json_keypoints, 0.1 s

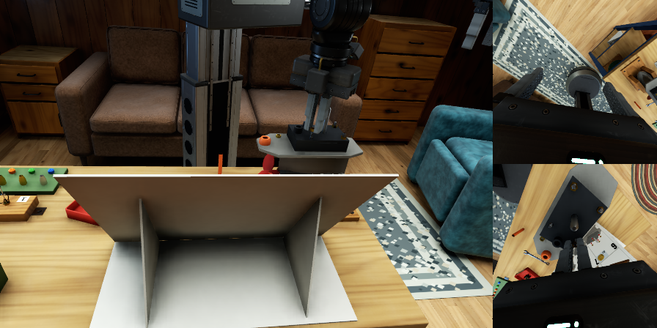R 542 -186 226, 0 0 -100, 95 33 0, 9. L 608 281 369, 0 0 -100, 0 -100 0, 110. Base. Camera 899 -651 484, -64 55 -54, 60 79 8
{"right": {"points": [542.4, -186.3, 346.5, 528.3, -191.1, 226.5, 556.0, -181.5, 226.5]}, "left": {"points": [607.7, 280.7, 488.6, 607.7, 215.7, 368.6, 607.7, 345.7, 368.6]}, "base": [0.0, 0.0, 0.000]}

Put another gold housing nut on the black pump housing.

{"right": {"points": [542.7, -186.3, 343.4, 532.7, -189.6, 223.4, 552.1, -183.0, 223.4]}, "left": {"points": [608.0, 280.5, 488.5, 608.0, 215.4, 368.5, 608.0, 345.4, 368.5]}, "base": [0.2, 0.0, 0.000]}
